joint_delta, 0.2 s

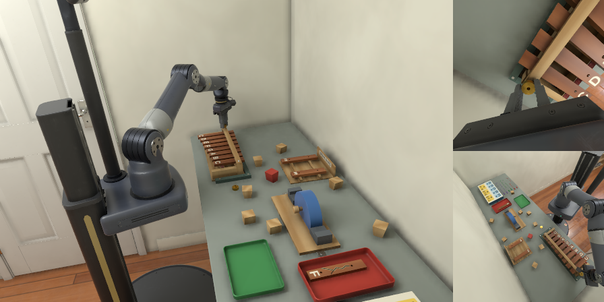R joints -44 71 34 0 75 97, 525 456 85, 0 -1 -100, -80 -60 1, 26. Torso joints 525. Base. Camera -17 -1040 737, 30 84 -45, 92 -38 -9

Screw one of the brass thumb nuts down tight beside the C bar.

R500500500501501566487 B500500500
